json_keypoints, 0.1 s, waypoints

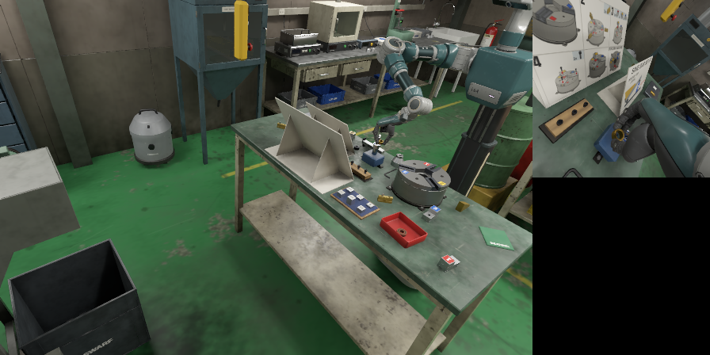R 500 -118 965, -1 0 -100, 35 -94 0, 14, tips 16 30 124, 24 58 126, 6 60 125, -10 42 57, -22 42 51. Base. Camera 1586 724 1618, -42 -70 -58, -88 47 6
{"arm": {"points": [501.2, -117.6, 1085.2, 494.5, -101.6, 965.2, 506.4, -133.5, 965.1], "thumb": [15.5, 30.0, 124.3], "index": [24.1, 58.3, 125.8], "middle": [6.1, 59.8, 125.2], "ring": [-10.1, 41.7, 56.8], "little": [-21.6, 41.5, 51.5]}, "base": [0.0, 0.0, 0.000]}

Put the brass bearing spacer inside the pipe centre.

{"arm": {"points": [475.7, -151.1, 1113.0, 470.6, -142.3, 993.0, 479.2, -160.4, 993.0], "thumb": [16.1, 43.7, 119.9], "index": [22.3, 50.4, 123.3], "middle": [5.9, 52.7, 122.3], "ring": [-9.5, 41.2, 57.3], "little": [-20.8, 40.3, 52.5]}, "base": [0.2, 0.5, 0.000]}
